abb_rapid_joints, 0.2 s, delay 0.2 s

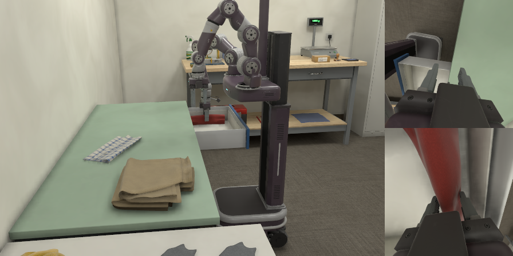R joints 47 55 36 106 1 -19 -49, 225 -367 48, 0 -1 -100, 2 -100 1, 52. L joints 4 2 26 125 -1 26 86, 321 206 319, -1 1 -100, 100 -1 -1, 51. Torso joints 717. Base. Camera 465 1915 759, -6 -94 -32, -100 7 -2
T_ROB_R: MoveAbsJ [47.0,55.5,36.3,106.1,1.0,-18.6,-49.4], vmax, fine, tool0;
T_ROB_R: g_MoveTo 51.7;
T_ROB_L: MoveAbsJ [3.6,2.2,26.5,125.4,-0.7,26.3,86.4], vmax, fine, tool0;
T_ROB_L: g_MoveTo 50.6;
Set_torso [717.4];
Set_base [0.0,0.0,0.0];

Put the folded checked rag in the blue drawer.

T_ROB_R: MoveAbsJ [46.5,55.3,36.5,106.3,1.1,-18.9,-49.0], vmax, fine, tool0;
T_ROB_R: g_MoveTo 71.7;
